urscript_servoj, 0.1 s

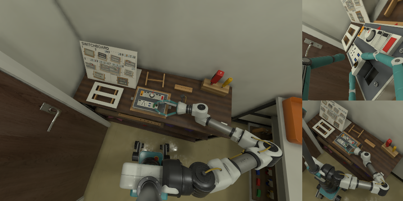R joints 70 72 -97 123 -16 23 -110, 460 -13 95, 14 95 -28, -4 -27 -96, 45, tips 0 -27 200, 26 14 200, -26 14 200. Torso joints 237. Base. Camera 161 -4 953, 36 4 -93, 9 -100 -1
servoj([1.2222, 1.2490, -1.6948, 2.1532, -0.2821, 0.3976, -1.9191])
rq_move(190)
set_thumb([0.000, -0.027, 0.200])
set_index([0.026, 0.014, 0.200])
set_middle([-0.026, 0.014, 0.200])
set_torso([0.237])
set_base([0.000, 0.000, 0.0000])

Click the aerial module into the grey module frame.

servoj([1.2040, 1.2507, -1.6883, 2.1458, -0.2748, 0.4033, -1.9384])
rq_move(212)
set_index([0.005, 0.011, 0.195])
set_middle([-0.005, 0.011, 0.195])
